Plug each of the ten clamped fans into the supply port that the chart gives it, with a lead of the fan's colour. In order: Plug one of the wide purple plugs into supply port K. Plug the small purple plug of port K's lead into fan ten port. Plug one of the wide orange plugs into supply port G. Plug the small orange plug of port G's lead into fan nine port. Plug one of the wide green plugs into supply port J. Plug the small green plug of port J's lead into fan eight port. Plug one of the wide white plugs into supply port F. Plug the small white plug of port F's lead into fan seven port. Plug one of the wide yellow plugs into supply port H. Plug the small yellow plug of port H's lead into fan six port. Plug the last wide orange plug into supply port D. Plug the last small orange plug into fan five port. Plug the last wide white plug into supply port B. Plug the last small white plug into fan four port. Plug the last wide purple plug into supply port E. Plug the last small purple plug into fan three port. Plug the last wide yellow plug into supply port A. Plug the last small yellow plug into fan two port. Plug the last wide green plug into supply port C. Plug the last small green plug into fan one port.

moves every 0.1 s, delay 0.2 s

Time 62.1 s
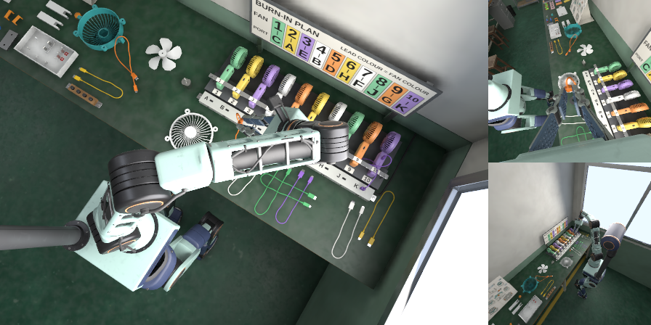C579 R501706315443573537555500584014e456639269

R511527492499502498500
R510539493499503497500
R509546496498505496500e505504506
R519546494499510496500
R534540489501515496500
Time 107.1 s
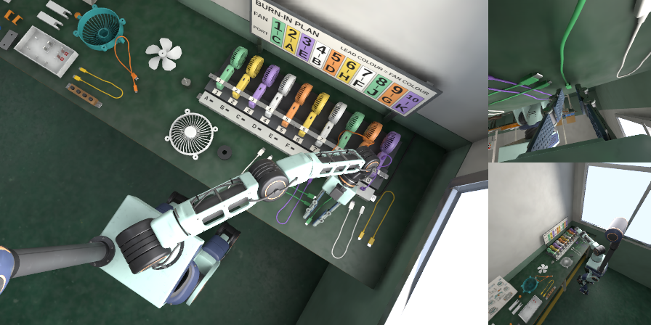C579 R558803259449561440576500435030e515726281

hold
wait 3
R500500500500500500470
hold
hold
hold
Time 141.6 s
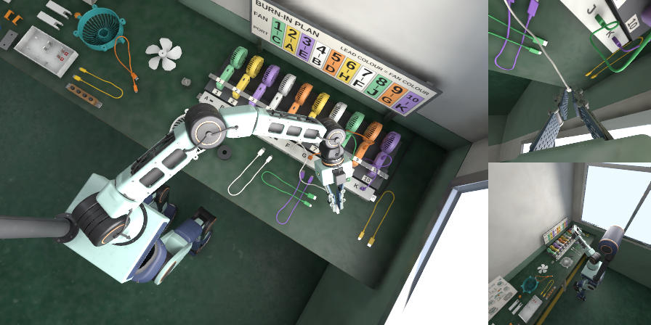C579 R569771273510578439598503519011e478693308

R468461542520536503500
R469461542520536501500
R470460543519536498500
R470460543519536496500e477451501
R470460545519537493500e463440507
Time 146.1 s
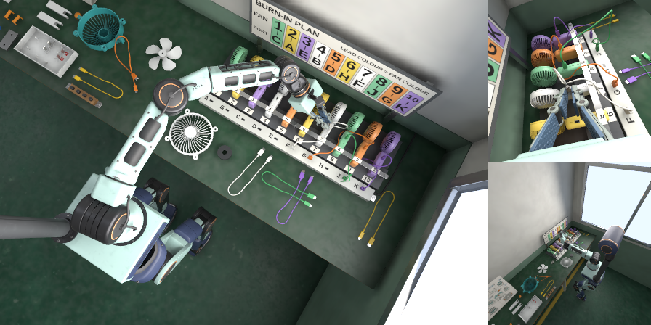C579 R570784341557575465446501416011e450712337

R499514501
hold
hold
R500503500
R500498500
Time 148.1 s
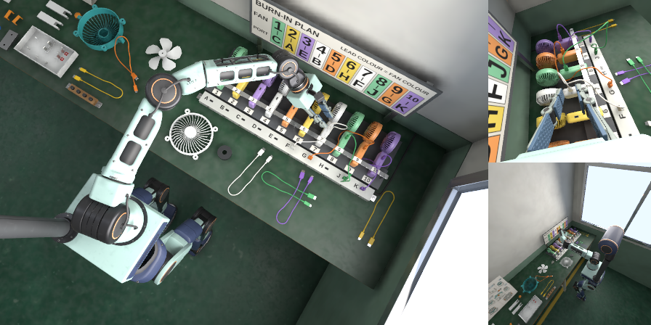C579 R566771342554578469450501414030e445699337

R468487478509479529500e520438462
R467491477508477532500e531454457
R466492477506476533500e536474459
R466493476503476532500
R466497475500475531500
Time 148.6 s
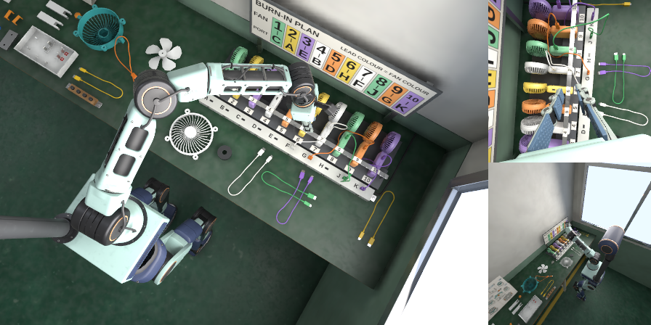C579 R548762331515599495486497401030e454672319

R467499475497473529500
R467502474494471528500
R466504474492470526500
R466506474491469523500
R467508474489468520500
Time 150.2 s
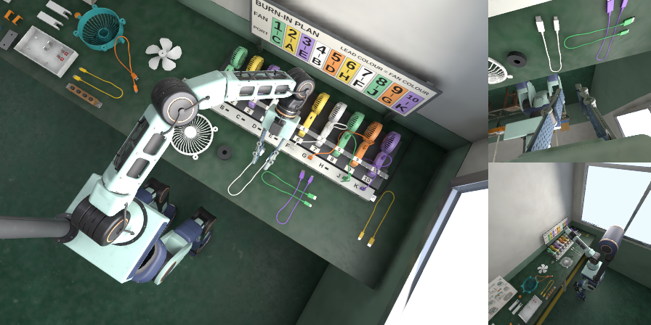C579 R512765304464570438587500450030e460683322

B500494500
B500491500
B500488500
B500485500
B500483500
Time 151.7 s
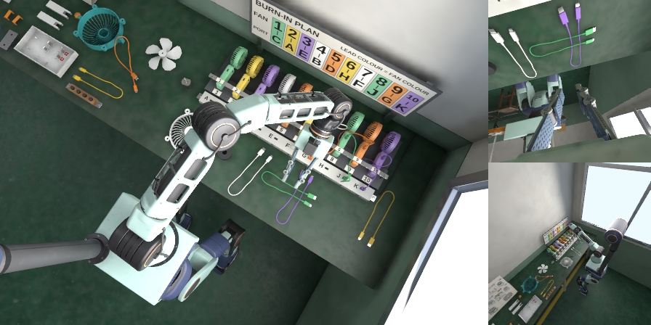C579 R540765286464570438587500450030e487683304

B500462500
B500460500
B500459500
B500460500
B500461500
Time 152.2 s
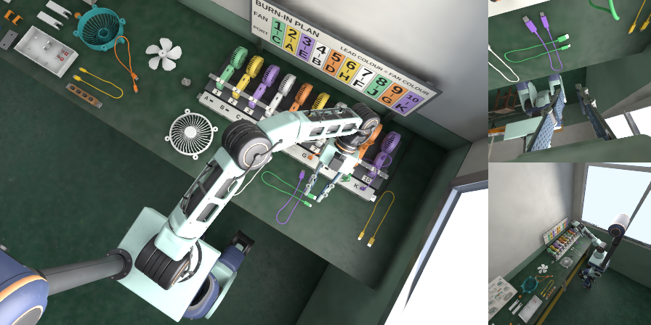C579 R558765275464570438587500450030e505683293

B500461500
B500461500
B500461500
B500462500
B499464500
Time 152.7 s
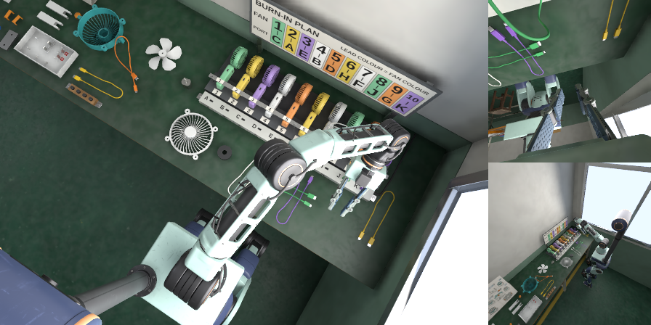C579 R576765263464570438587500450030e523683282

B499466500
B500468500
B500469500
B500471500
B500473500
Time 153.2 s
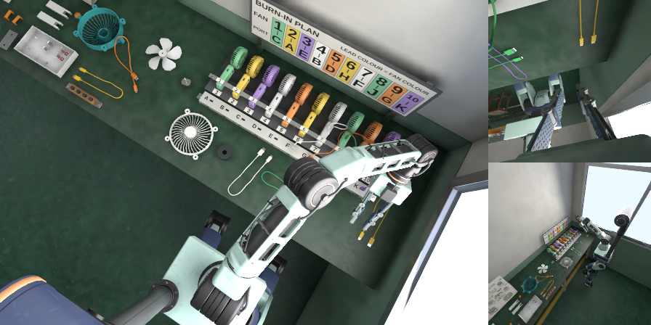C579 R591765254464570438587500450030e538683272

B500475500
B500477500
B500480500
B500483500
B500486500
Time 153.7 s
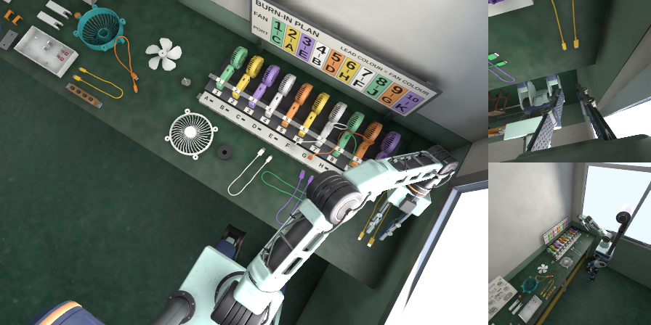C579 R602765246464570439587500450030e549683265

B500489500
B500492500
B500495500
hold
hold
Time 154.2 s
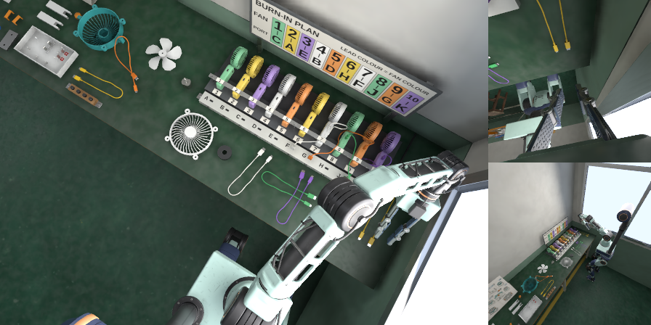C579 R607765243464570439587500450030e554683262

hold
R502513499
R504527498
R505538498
R506540498
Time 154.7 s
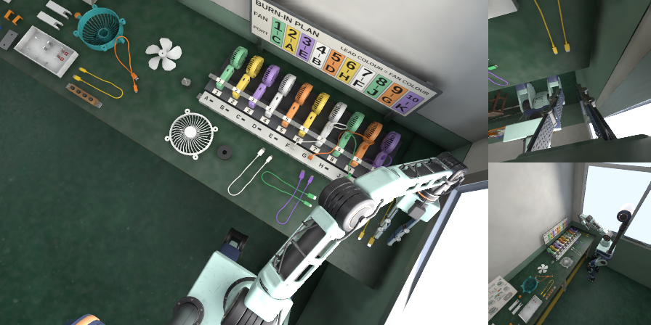C579 R608771243464570438587500450030e556686262

R506538497
R505530498
R503522499
R502514499
R501507499
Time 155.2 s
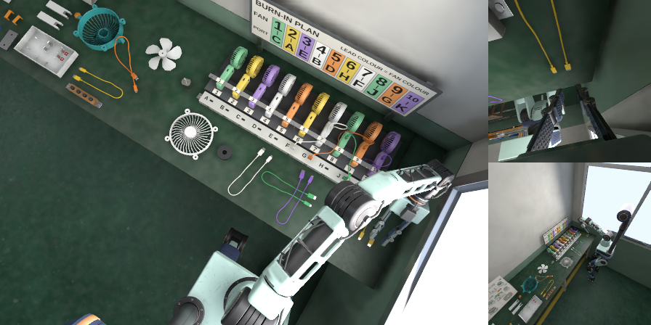C579 R610789242464570438586500450030e561698262

R501504500
hold
hold
hold
hold
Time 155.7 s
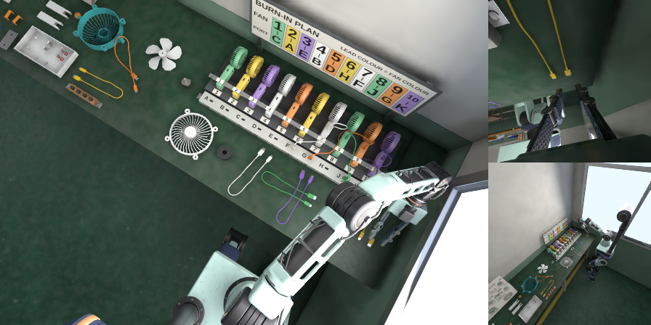C579 R611791242464570438587500450030e562699262

hold
R502515498499500500500
R503529497499501501500
R503530497499501501500
R501521498
R500513500
R500507500
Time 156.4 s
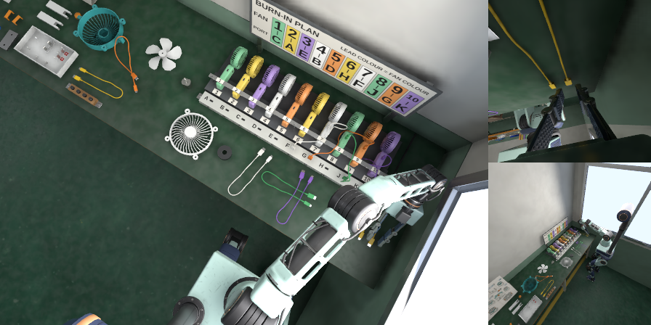C579 R612801241463569438586500449030e565709260

R501503500
hold
hold
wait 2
R500500500500500500470
hold
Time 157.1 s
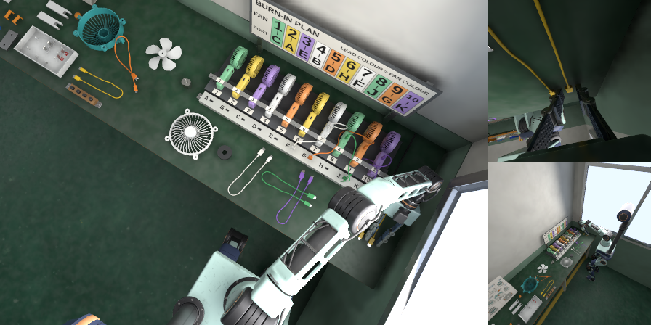C579 R612804241463569438586500449030e566710260

hold
R500500500
hold
hold
R500492500e495495503
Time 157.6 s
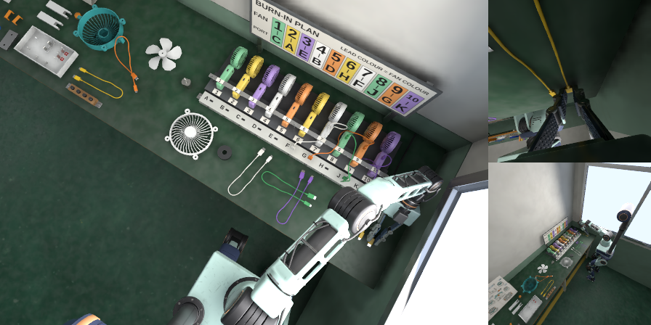C579 R612804241463569438586500449015e566710260

R500477500
R500462501501498499500
R500454501503494498500
R500446501506488497500
R500441502510481496500
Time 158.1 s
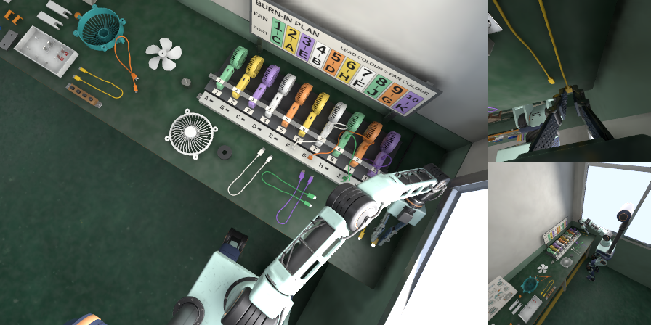C579 R612789241467571438588500453015e561697262

R500436503512476495500e453422492
R500434503514473496500e451423480
R499435504514473498500
R499435504515473499500
R497435504515473501500
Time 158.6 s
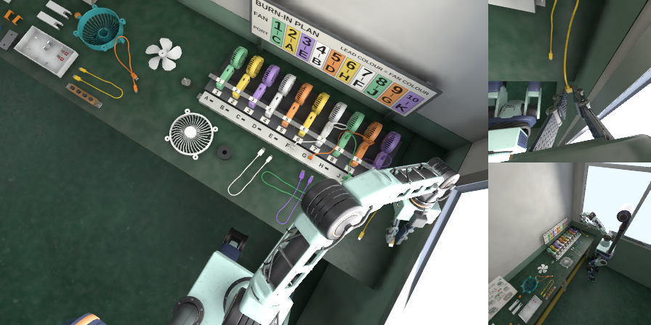C579 R612756242498587450600499495015e537657254

R494437505515473503500
R491437506517471505500
R487440505518471508500
R482445506519470511500
R478455507518470514500
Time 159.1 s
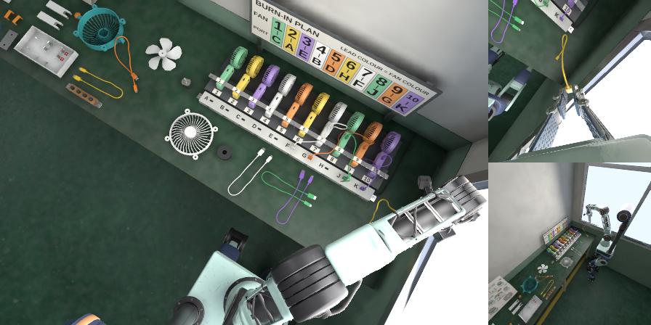C579 R608722245510598483589498546015e522633222

R473463508517470517500
R469470509516471520500
R467478509514473521500
R467486508511476521500
R469492507507482518500
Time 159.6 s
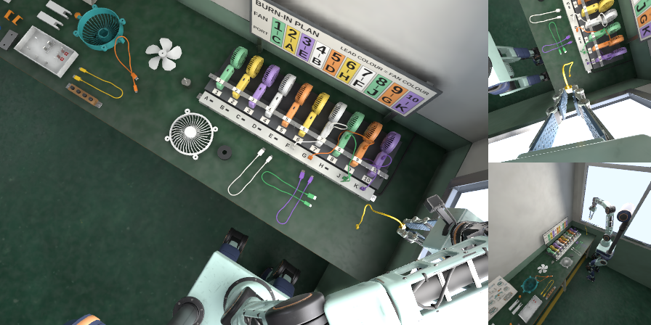C579 R592702249480597513552499585015e522631213

R471496506504488513500
R473499505502493508500
R476499504
R481500504501499501500
R487500503
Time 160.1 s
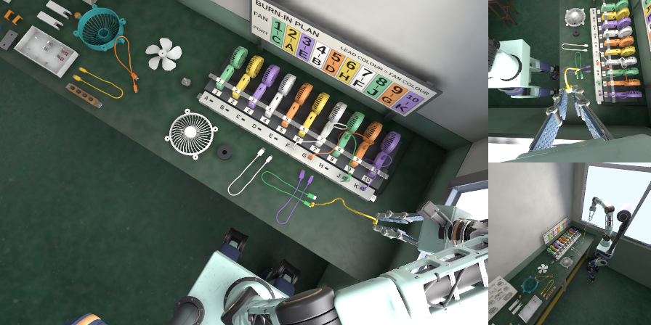C579 R577700252459590514533500594015e523631213

R493500501
R498500500
hold
hold
hold
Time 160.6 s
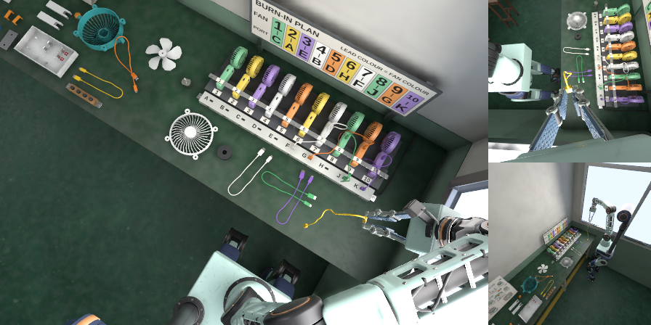C579 R574700253459590515533500594015e520630211

hold
hold
hold
hold
B499503500
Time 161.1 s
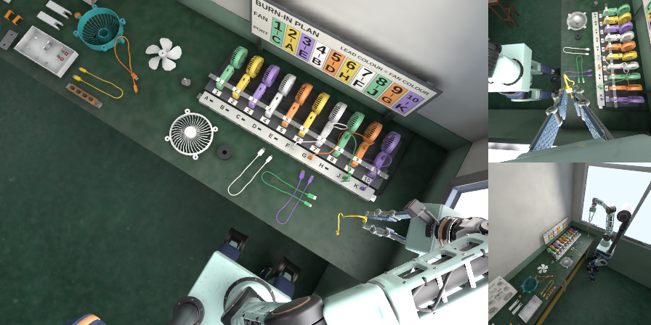C579 R574700253459590515533500594015e520630211

B498508500
B497513500
B496518500
B494523500
B493528500
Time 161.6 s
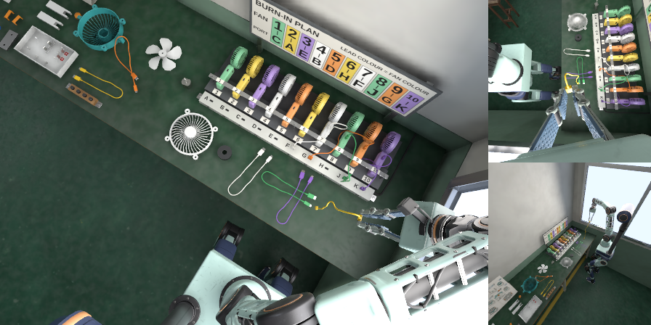C579 R569700254459590515533500594015e516630213

B492532500
B491534500
B491535500
B491536500
B491537500
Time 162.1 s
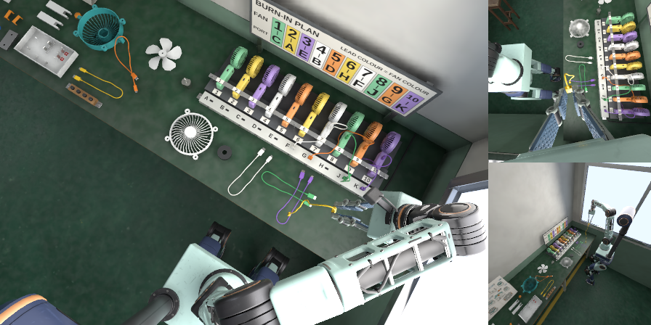C579 R552700260459590515533500594015e499630218

B491535500
B492533500
B493530500
B494527500
B494523500
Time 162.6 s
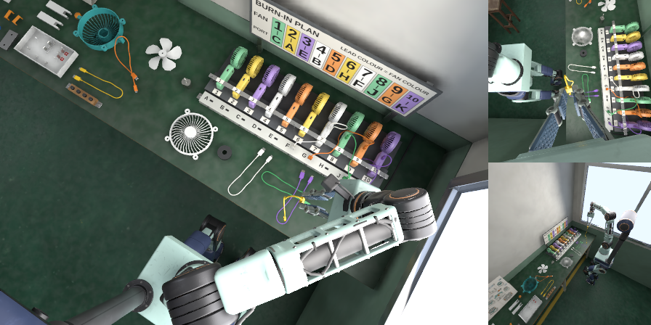C579 R534700266459590515533500594015e481630224

B495518500
B497513500
B498507500
hold
hold
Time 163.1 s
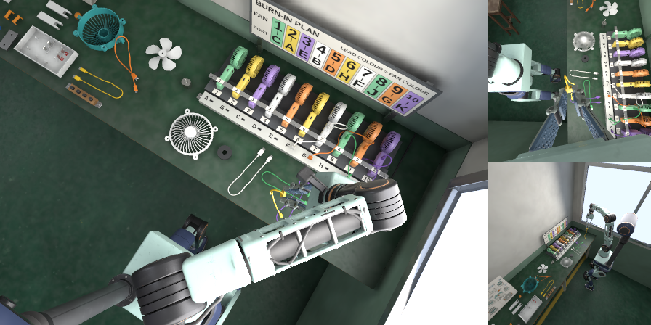C579 R525700269459590515533500594015e472630227

hold
hold
hold
hold
hold
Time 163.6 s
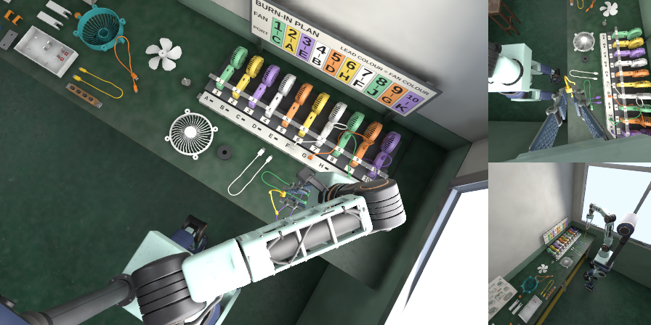C579 R525700269459590515533500594015e472630227

hold
hold
hold
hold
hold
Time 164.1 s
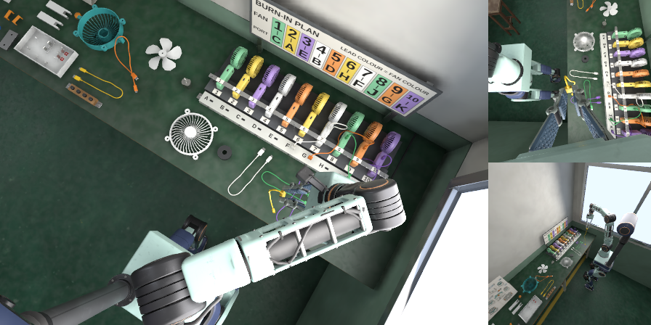C579 R525700269459590515533500594015e472630227

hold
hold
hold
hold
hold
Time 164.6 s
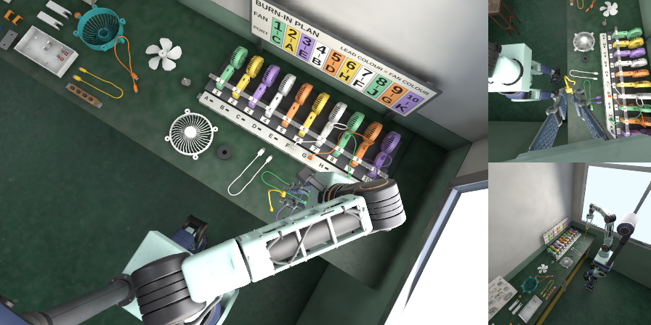C579 R525700269459590515533500594015e472630227

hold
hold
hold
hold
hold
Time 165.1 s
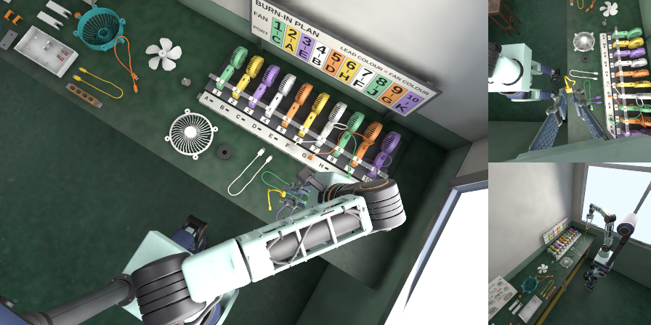C579 R525700269459590515533500594015e472630227

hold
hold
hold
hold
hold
